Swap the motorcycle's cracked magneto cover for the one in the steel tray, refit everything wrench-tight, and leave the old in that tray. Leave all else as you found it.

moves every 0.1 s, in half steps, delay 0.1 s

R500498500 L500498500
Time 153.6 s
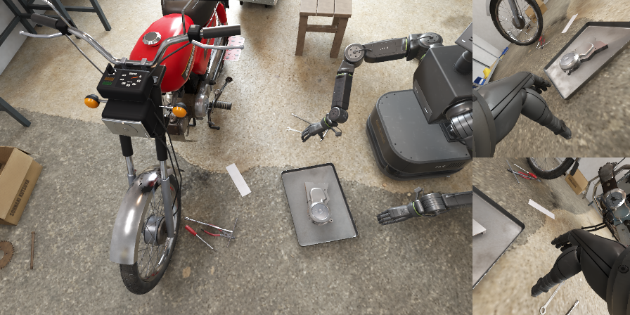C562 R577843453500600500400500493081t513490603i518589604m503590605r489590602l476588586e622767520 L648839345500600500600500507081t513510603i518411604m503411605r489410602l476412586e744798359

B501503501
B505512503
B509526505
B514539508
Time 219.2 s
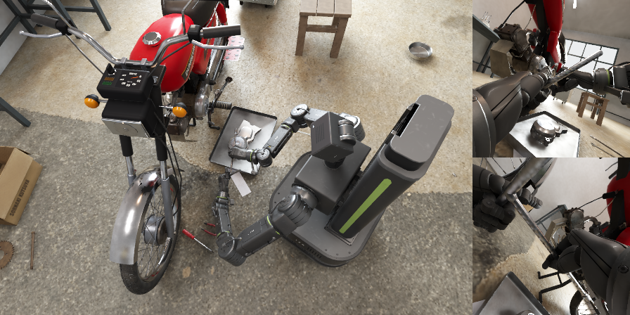C562 R469835429450578537419442512000t511548593i517525596m505539551r491536547l482535543e561809466 L472840407567514573557552437000t546416566i519461547m504462544r490464539l476463541e475807304

R435490528 L438490528498502487500
R420486534499500502500e462476488 L422488535496502483500l499499499
R410484539e456472483 L413488538496502480500
R408482539e452470479 L409486540496500480500
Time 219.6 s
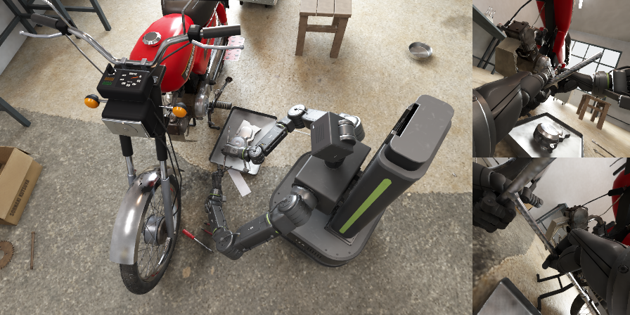C562 R458835433451578538419443513000t511548593i517525596m505539551r491536547l482535543e556807464 L462839412569510572560548436000t546416566i519461547m504462544r489464539l475463541e473807310

R406482540500500503500e451472473 L409486540496500480500l500499499
R408482542e450472469 L409486543496500480500
R411482547 L414488547496500480500
R420484552 L423488552495500482500
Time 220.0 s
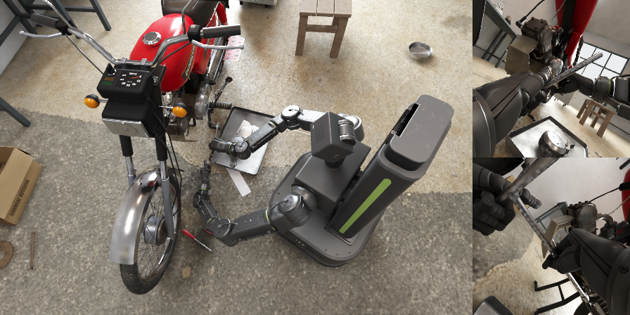C562 R442833440451578538419443514000t511548593i517525596m505539552r491536547l482535543e548802460 L447837419570503571564540435000t546416566i519461547m504462544r490464539l476463541e469807323

R448486553 L448490553
R475488550 L475494550497498492500
R495490536 L495496536
L501498520
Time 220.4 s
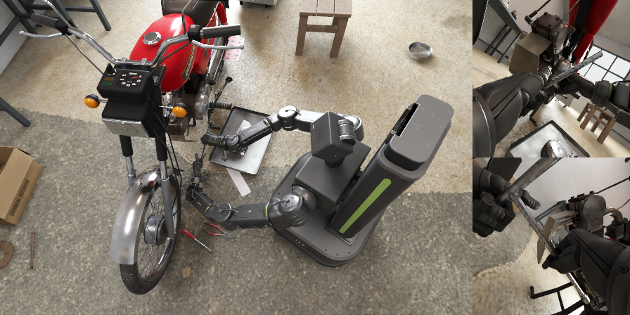C562 R433832448451578538419442514000t511548593i517525596m505539551r491536547l482535543e543799456 L438835426571500571567535434000t546416566i519461547m504462544r490464539l476463541e469807339

hold
hold
hold
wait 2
R506490502 L500494503501500508500
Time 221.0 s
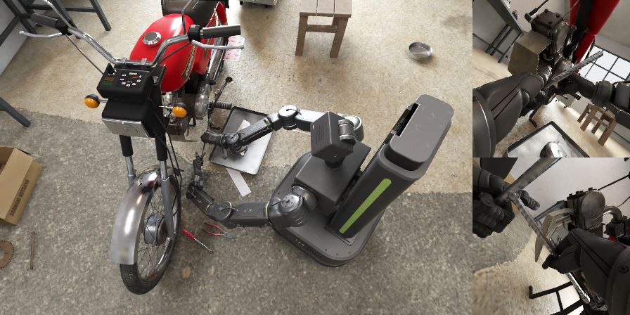C562 R433832450450578538420442514000t511548593i517525596m505539551r491536547l482535543e544798457 L438835429570499571567534434000t546416566i519461547m504462544r490464539l476463541e470807342

R509484505 L502490507501500517500
R508484509 L502490510501500517500
R506488511 L502492510
L502496507500500503500
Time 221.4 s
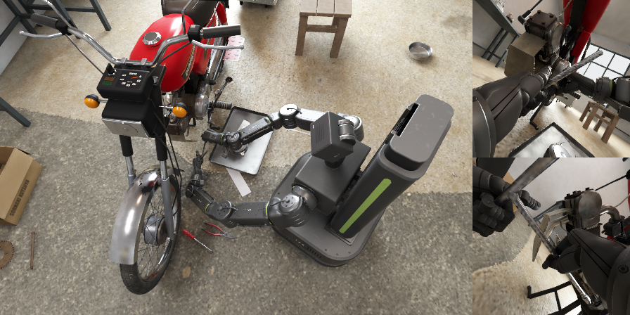C562 R434830451450578538420442514000t511548593i517525596m505539551r491536547l482535543e544798459 L439834430570503571565539435000t546416566i519461547m504462544r490464539l476463541e470806342

L502498504
hold
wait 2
R503496503 L502500501
R503498505 L502500504
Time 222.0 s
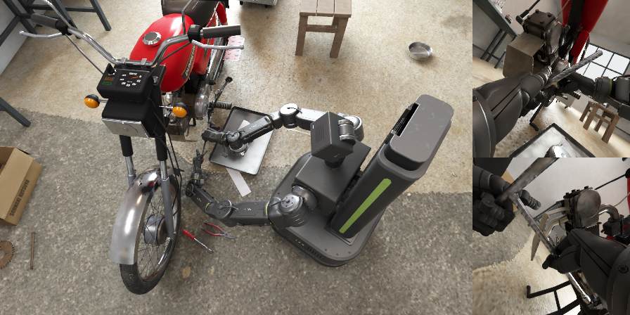C562 R434830452450578538420442513000t511548593i517525596m505539551r491536547l482535543e545798459 L439834431570504571564541435000t546416566i519461547m504462544r490464539l476463541e470806343

R503498508 L502500507
R503498508 L501500508
R503496505
hold
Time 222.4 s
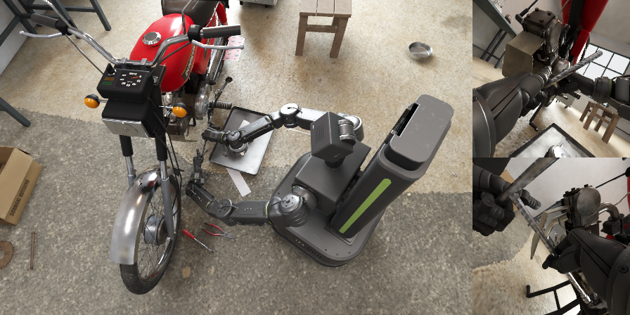C562 R434830453450578538420442513000t511548593i517525596m505539551r491536547l482535543e545798460 L439834432570504571564541435000t546416566i519461547m504462544r490464539l476463541e470806345

hold
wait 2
R503494503 L502498501
R503496505 L502498504
L502498507
